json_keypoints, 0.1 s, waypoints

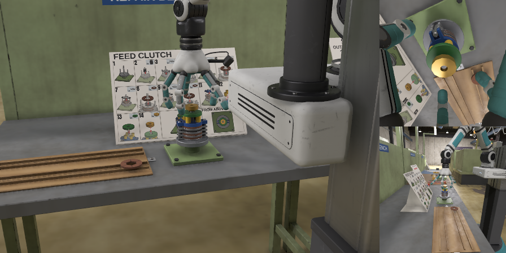R 498 208 147, 0 0 -100, -27 96 0, 110, tips 0 -66 146, 112 -36 129, 36 50 146, -36 49 147, -110 -36 132. Base. Camera -495 430 406, 93 -20 -30, -22 -98 -1
{"arm": {"points": [498.0, 208.8, 267.1, 515.7, 146.0, 147.3, 480.2, 270.7, 147.0], "thumb": [0.0, -66.0, 146.5], "index": [112.3, -36.3, 129.5], "middle": [36.2, 49.7, 146.3], "ring": [-36.0, 49.3, 146.6], "little": [-109.7, -35.9, 132.0]}, "base": [0.0, 0.0, 0.000]}

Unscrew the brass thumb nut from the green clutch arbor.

{"arm": {"points": [498.5, 208.3, 267.1, 471.1, 166.7, 147.3, 524.9, 249.0, 146.8], "thumb": [0.0, -53.0, 146.6], "index": [112.5, -36.3, 129.3], "middle": [25.3, 35.2, 146.4], "ring": [-24.7, 33.9, 146.6], "little": [-112.9, -36.9, 128.7]}, "base": [-0.2, 0.3, 0.000]}
